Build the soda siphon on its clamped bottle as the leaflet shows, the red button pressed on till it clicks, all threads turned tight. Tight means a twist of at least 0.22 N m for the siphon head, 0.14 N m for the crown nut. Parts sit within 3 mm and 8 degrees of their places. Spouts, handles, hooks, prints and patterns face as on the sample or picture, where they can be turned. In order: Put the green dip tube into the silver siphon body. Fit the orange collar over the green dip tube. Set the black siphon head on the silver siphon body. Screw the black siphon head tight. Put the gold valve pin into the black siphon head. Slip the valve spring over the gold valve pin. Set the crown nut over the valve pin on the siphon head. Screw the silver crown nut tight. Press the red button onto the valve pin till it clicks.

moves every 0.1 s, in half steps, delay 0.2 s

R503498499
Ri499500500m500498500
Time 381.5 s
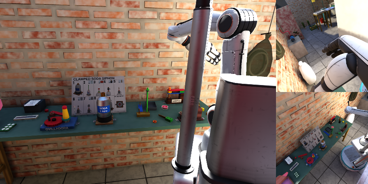C521 R612539522549564559578499438136t521485675i530648677m506649678r482650673l460647646e586495405

Ri497500500m500473498r500485502l500497502
R501500498i494500500m501437479r501441491l502469509
Ri493500499m502423446r502416458l509424494
Rm503444439r503429424l511413454
Rm502477456r501467433l506445432
Rm501495483r501494465l502484452
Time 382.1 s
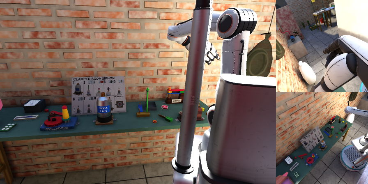C521 R612539522549564559578499438104t521484675i523646677m507573640r484573647l466589650e586495405

Rm500498491r501500492l499503479
Ri499501500m500500494r501501498l501501494
R503494497499498502500t500506501i499496500m500500495l501501495
R501488496497494501500t500511501i500490500
R493482496495488502500t500513501i500488500
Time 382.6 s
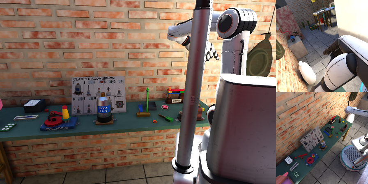C521 R612539522548564559578499438097t521484675i521644678m509562607r486557595l469555587e586495405

R482478498492482506500t500513500i500489500
R471482498489476507500t500512500i500488500
R461494497487470506500t500512500i500488500
R456504498487468506500t500513500i500489500
R460508499485466507500t500512500i500488500
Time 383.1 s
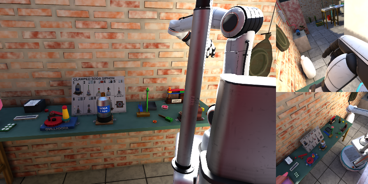C521 R606536523536571561587498451067t522505676i521624678m509562606r486557594l470555585e587494400

R461512502484466505500t500511500i500488500
R462514500484466505500t500510500i500495500
R464514500484466505500t500509500i500495500
R466512501484466503500t500509499i501488498m500500498r500500498l500500498
R466514501485466501500t500499500i500497500m501500500r500500499l501500500
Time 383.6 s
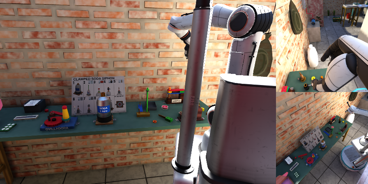C521 R593540523513581557598497481042t522522677i521609678m509562606r486557594l470555585e590494393

R466514501483468500500t500501500i500498500m500500501
R468512502484468499500i499505501m500500501r500500501l500500501
R467512504484468499500
R467512504484466497500
R467512504484466497500
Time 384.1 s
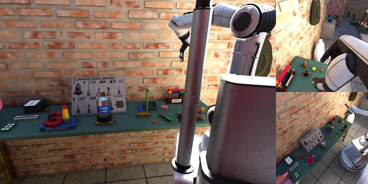C521 R583544523498590544599497512036t521526676i522605678m509562605r486557594l470555585e591494390

R468512502485468495500
R468512502487468495500
R465514503487466494500
R467512504486468493500
R465512503486468491500
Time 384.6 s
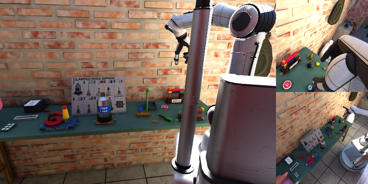C521 R572548524491596528591496542036t522527676i521606678m509562605r486557594l469555585e591494391

R465512503489466490500
R466514501489466490500
R465514503489468490500
R463514502489468490500
R463512502491468489500
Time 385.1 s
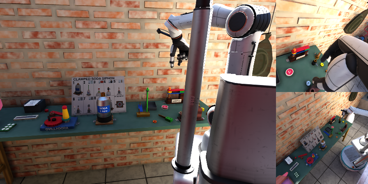C521 R562553524495599511570496571036t522527676i521606678m509562605r486557594l469555585e589494396

R464512500492468487500
R464514500492468487500
R464514500494468487500
R464514500494468485500
R463514498496468486500
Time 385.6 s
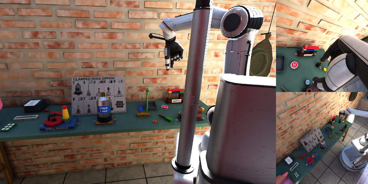C521 R553557524505600502547496588036t522527676i521606678m509562605r486557594l469555585e587494399

R463514498496468486500
R463514498497468484500
R460516499499468485500
R461516497499468485500
R461514497501468485500
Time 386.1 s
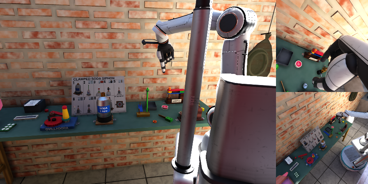C521 R541562525522598502514495599036t522527676i521606678m509562605r486557594l469555585e584495403

R461516497503468486500
R460518495503468484500
R458520494503468484500
R460522495503468484500
R461524495505468487500
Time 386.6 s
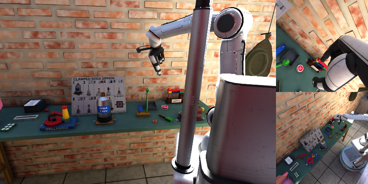C521 R532566525534593510486494599036t522527676i521606678m509562605r486557594l469555585e583495404

R461528495506468487500
R466534495507466486500
R470540496509466486500
R477544494508470490500
R486542493507474492500
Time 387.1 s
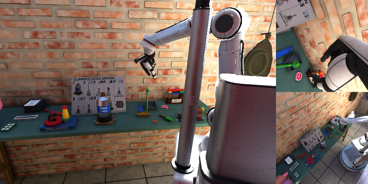C521 R521574525543586527455495589036t522527676i521606678m509562605r486557594l469555585e581495404

R495534496506480494500
R499522496505488498500
R501512496502494501500
hold
hold
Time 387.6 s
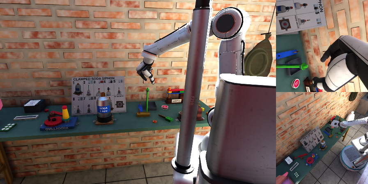C521 R518583525543581539439494579036t522527676i521606678m509562605r486557594l469555585e581495404

hold
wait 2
R504496499
hold
R504496499
hold
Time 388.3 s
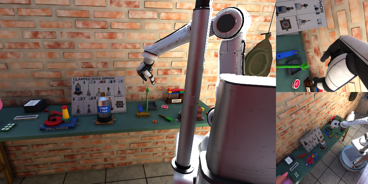C521 R518583525542582539438494579036t522527676i521606678m509562605r486557594l469555585e581495403

hold
R496508501t500503500i500496500
R491518501t500505500i500494500
R489530501
R492538499t500504500i500494500
R494540500t500504500i500494500
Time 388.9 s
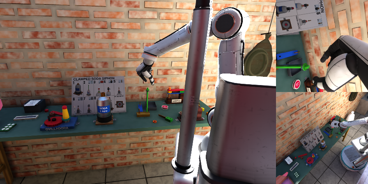C521 R517585525542582539438494579032t522529676i522603678m509562605r486557594l469555585e580495404

R496536499i500494500
R501528498t500503500i500494499
R503514499t500503500i500494499
R503504499t500504500i500495500
Rt500504500
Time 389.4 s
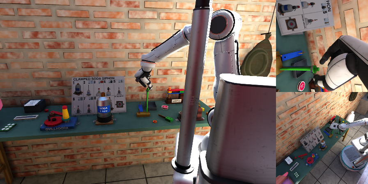C521 R516595525542582539439494579021t522535676i522594678m509562605r486557594l469555585e577496408

Rt500504500i500497500
Rt500504500i500495500
Rt500504500i500495500
Rt500504500i500495500
Rt499504500i500495500
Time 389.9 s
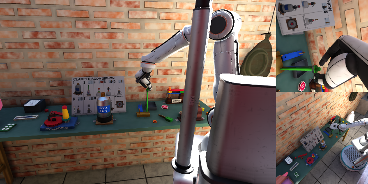C521 R516595525542582540438494579014t522540677i522589678m509562605r486557594l469555585e577496408

Rt499504500i500495500
Rt500504500i501495500
Rt500504500
Rt500504500i500498500
Rt500504500
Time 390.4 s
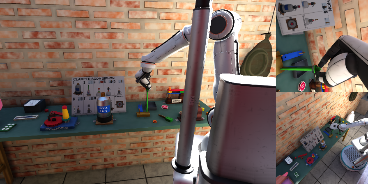C521 R516595525542582540438494579003t521547677i523580678m509562605r486557594l469555585e577496408

Rt500501500i500498500
Rt500503499i501494498m500500499r500500498l501500498
Rt501507498i502490497m500499495r500500496l501501496
R501498498r500500496
Rt501510497i501491497m500500495r500500496l501501496
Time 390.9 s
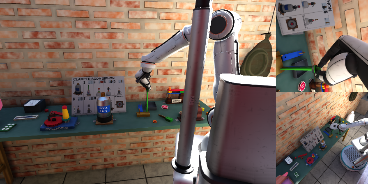C521 R516595525542582540438494579000t521549677i523579679m509562605r486557594l469555584e577496408

Rm500500495r500500496l501501496
Rr500500496
R503496499t501509498m500500496r500501496l500501497
R503492499m500500496r500501496l500501497
R503488499
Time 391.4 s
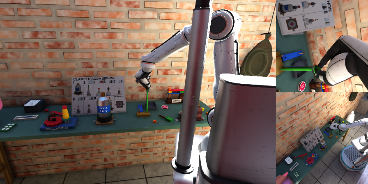C521 R516595525542582540438494579000t521550676i523578678m509561597r486557587l470557578e577496408

R503486499m500500496r500501496l500501497
R502486501
R502490501m500501497r499501497l500501498
hold
R501498498m500502498r499502499
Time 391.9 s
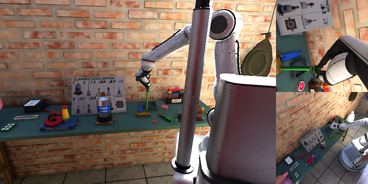C521 R516593525542582540438494578000t521549677i523578678m509562592r486559581l469559574e577496407

hold
hold
hold
R503488497501500498500
R506476496
R503464497
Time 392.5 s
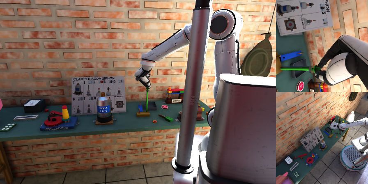C521 R516592525542582539438494579000t521550677i523578678m509564590r485560580l469559573e577496407

R503458497
R503440499
R503422499
R503414499
R503410499
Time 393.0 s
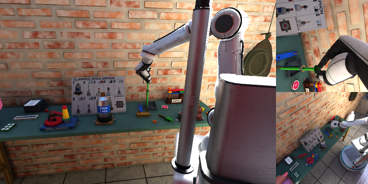C521 R516580525542581540438494578000t521549677i523578678m509564590r485560580l469559573e580495404

R503406499
R503408499
R503416499
R501426498
R491440495500494500500
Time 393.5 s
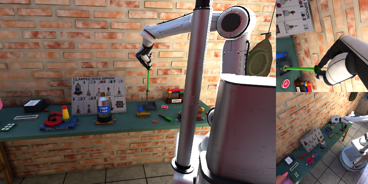C521 R516554525542581540438494578000t521549677i523578678m509564590r485560580l469559573e584494400

R478454490500486500500
R455470483502476501500
R434482475502468501500
R425492472500466500500
R426498475500464500500
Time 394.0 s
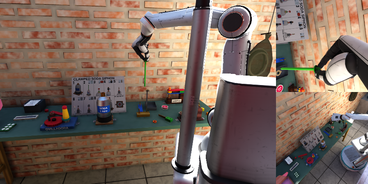C521 R506543522535581546426494567000t521549677i523578678m509564590r485560580l469559573e584494400

R432500477500462500500
R434500475499462502500
R434500475501462503500
R438500479501462503500
R439500479499462504500
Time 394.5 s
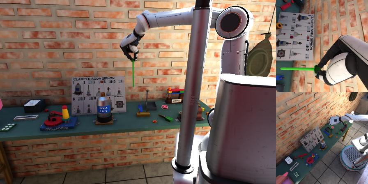C521 R487543516520581555409495541000t521549677i523578678m509564590r485560580l469559573e582495401

R439500479497462503500
R437502480499462502500
R435502480499462502500
R435502480499462502500
R435500480499462502500
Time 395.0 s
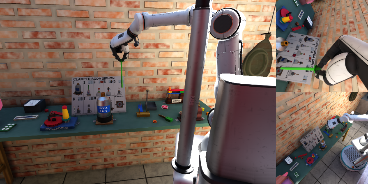C521 R468543511500581559400495507000t521549677i523578678m509564590r485560580l469559573e578495405

R429502478497462501500
R427502479497462501500
R431506480499466504500
R440510484499472504500
R458514488499480502500
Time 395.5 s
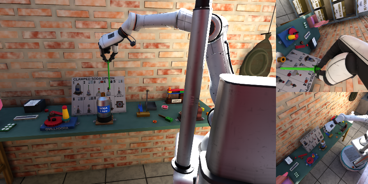C521 R445544505478581554405495469000t521549677i523578678m509564590r485560580l469559573e567500415

R477516492499488502500
R493510496
hold
hold
Rt500510497i501493498r500501499
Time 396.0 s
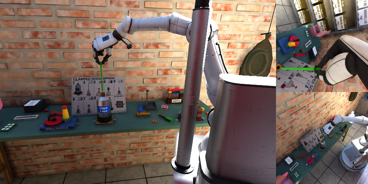C521 R438547503472581551409494460000t521549677i523578678m509564590r485560580l469559573e563502419

hold
hold
R503500499
hold
hold
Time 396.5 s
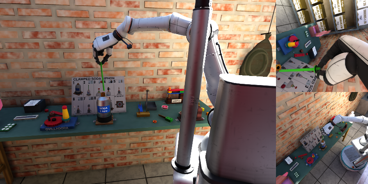C521 R438547503472581551409494460000t521550676i523579679m509564590r486561579l469559573e563502419

hold
R503504497494500504500
R506508496489500507500
R505508498
R503506499
R501508498
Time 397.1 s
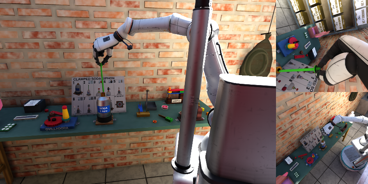C521 R439548502470583548409489460000t521550676i523579679m509564590r486561579l469559573e563502419

R503508499
R503504499
hold
hold
R503510499
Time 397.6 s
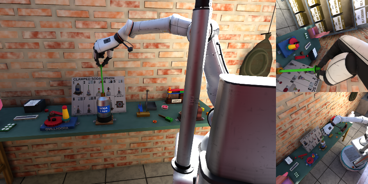C521 R439550502470583547409489460000t521550676i523579679m509564590r486561579l469559573e563502419

R503524499
R503546499499500502500
R503566499
R503580499
R503586499t502508498i502491497
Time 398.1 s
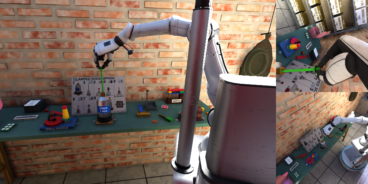C521 R439558502469583547409489460000t521550676i523579679m509564590r486561579l469559573e563502419

R503588499
R503586499
R503582499
R503572499
R503552499
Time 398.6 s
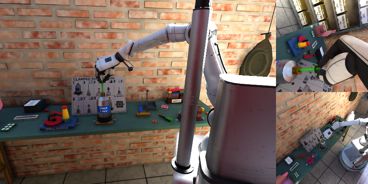C521 R439582502469583547409488460000t521550677i524578678m509564590r486561579l469559573e561503421

R503534499
R503520499
R503514499
hold
R501500498
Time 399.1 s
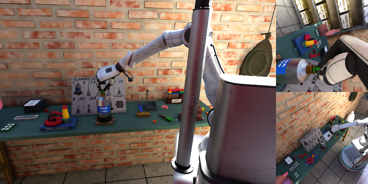C521 R439593502469582547409488460000t521550677i524578678m509564590r486561579l469559573e559505423

hold
hold
Ri501492497
Rt501501500i499503501
Rt500482504i498520504m500500503r500499502
Rt499461504i497544504m500498509r500496504l501498503
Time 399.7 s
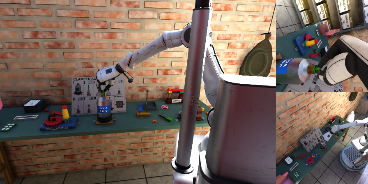C521 R439594502469582547409488460000t521550677i524578678m509564590r486561579l469559573e559505423

Rt500449501i497556499m500498513r500499507l502497505
Rt501453496i500543496m500499506r500498511l501497509
Rt501470494i501525495m500500503r500499509l500499505
Rt500485496i501513496m500500505r500499507l500499503
Rl500500503
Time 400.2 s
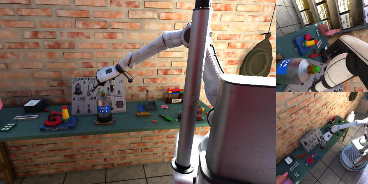C521 R439594502469583547409488460091t522490677i521641678m509562600r486557591l470556581e559505423

Rt499504501i500499500l501500504
R503488499t500511501i500493500
R503476499t500516501i500491500
R503458499t500512500i500492499
R509448499498504499500t500511500i500491499
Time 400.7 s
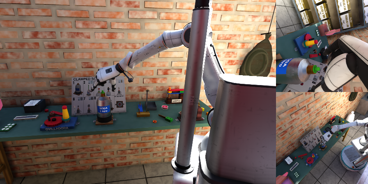C521 R439593502469582547409488460085t522493677i521637679m509562606r486557594l470556585e559505423

R535468497494508500500t500512500i500489500
R563502494490514499500t500512500i500488500
R580536496488518498500t500511500i500487500
R582554496485522499500t500510499i500488496
R584564495484524499500t500509495i500488488
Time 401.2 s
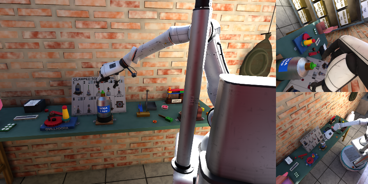C521 R450589501473586545406486470055t521514677i521618678m509562606r486557594l470556585e567500418

R585564493484524499500t500509489i502488480
R584560491484524499500t501509483i502491483
R584560489482526496500t500504490i501497491
R586556485480526495500t501504490i500499498
R586554483482526498500t501506493i499500502m500500499r500500499
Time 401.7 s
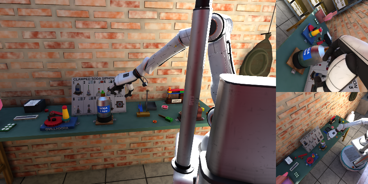C521 R471604499481591537402483492032t522528663i523601657m509562606r486557594l470556585e573498414

R589554486482526498500t501508493i500498501m500500496r500500497l500500497
R590556491480526495500t500502498i500500499m499500500r500500499l500499500
R587554498482524496500t499498503i500499498m499500500l500499500
R588554503482524496500t500500503i501497498m500500498r500501498l501501498
R590556510482524496500t501499500i500501500m500500501r500500501l500500501
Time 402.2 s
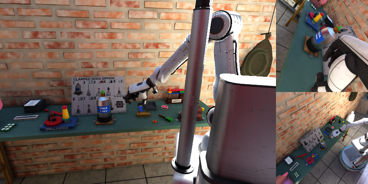C521 R497621495490597522403486522026t523534655i523600656m508562605r486557593l470555584e579496411

R589556518482524496500t501500498i500501500
R588558522484522497500
R583558522486520497500
R574558519488518498500
R556554515491514497500
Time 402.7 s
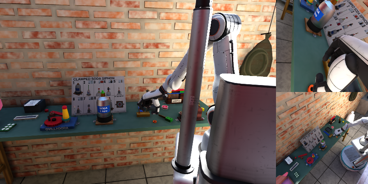C521 R519635498494599509410491542027t523533655i524600656m508562606r486557594l469555585e580497416

R535544510492508497500
R517528506497504497500
R506512500501502498500
hold
R501498498
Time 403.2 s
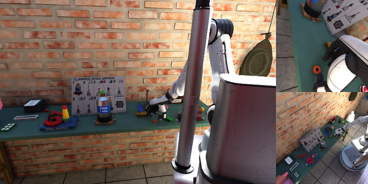C521 R529647500496600501414496551027t523533655i524600656m508562606r486557594l469555585e580501428

hold
hold
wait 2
R498498499
hold
R501498498
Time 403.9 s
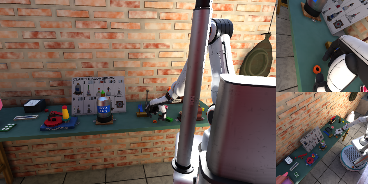C521 R529647500496600502414495551027t523533655i524600656m508562606r486557594l469555585e580501427

hold
hold
R503508499t500503500i500499500
R501518498t500505499i500497499m500500498r500500498l501501498
R500526500t500502500i500499500m501500500r499500500l501501500
R500528500i500499500r500500501
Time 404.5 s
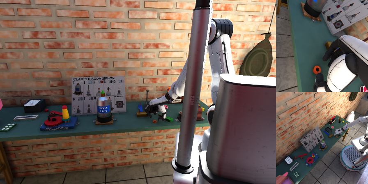C521 R529647500496600502414495551026t523533655i524600656m508562606r486557594l469555585e580501428

R501522498m500500501r500500501l500500501
R501514498t500499500
hold
hold
hold
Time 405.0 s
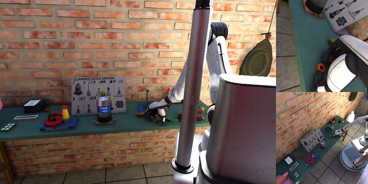C521 R529653500496600502414496551023t523535654i524598656m509562605r486557594l470556585e579504433

R503502499t501505501i501495500
R503500499t501511501i501489501
Rt501512501i501489501
R501500498i501489500
Rt500498500i500499499
Rt499493499i500499498m500500499r500500498l501500499
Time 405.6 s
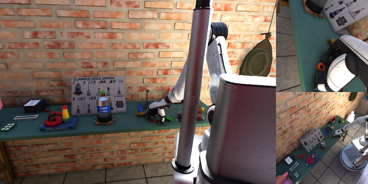C521 R529653501496600502414496551010t524544654i525590657m509562605r486557594l469556585e579504433

Rm500500497r500501497l501500497
Rt500498500i500497500m500500496r500501497
Ri500497500r500501497l500500497
Rm500500498
Rt501502501i500498500
